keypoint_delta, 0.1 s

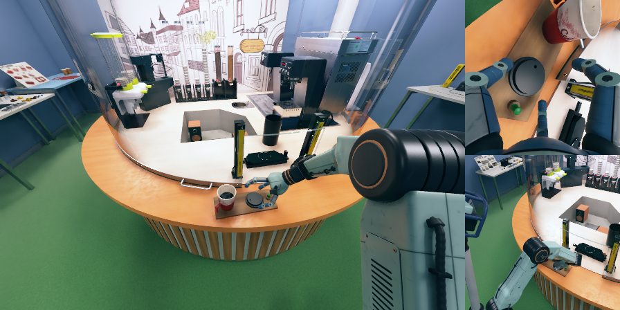R 107 556 438, -70 71 11, -23 -36 90, 104, tips 0 -60 147, 51 30 146, -52 30 147. Base. Camera 612, 0 62 79, 100 0 0

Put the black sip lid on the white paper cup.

R487514501501502496499498504t500500500i500500500m499500500 B500500500
